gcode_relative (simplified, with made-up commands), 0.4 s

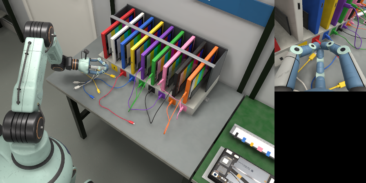R 527 121 94, 65 -72 -24, -76 -58 -31, 4, tips 0 -10 146, 8 5 146, -9 5 146. Base. Camera -179 -655 1205, 48 38 -79, 61 -79 -1

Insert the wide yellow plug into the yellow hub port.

G91 G1 X-1.7 Y2.2 Z-4.8 A11.2 B-6.9 C-10.4 S5.8
M100 (thumb) 0.0 -1.1 -0.1
